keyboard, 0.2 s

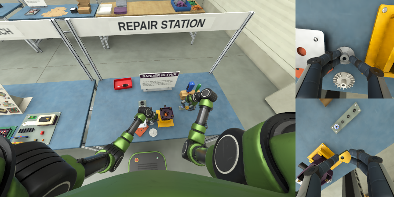R 322 770 392, 2 100 -1, 86 -2 -50, 21, tips 0 -21 145, 12 18 146, -12 17 146. L 35 922 325, -5 100 -1, 100 5 8, 20, tips 0 19 145, 12 -18 147, -12 -18 147. Base. Head -4 58. Camera 944, 0 85 53, 100 0 0

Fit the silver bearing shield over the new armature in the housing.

R> x15 L> x9 thumb 0 -4 0 index 0 6 0 middle 0 5 0
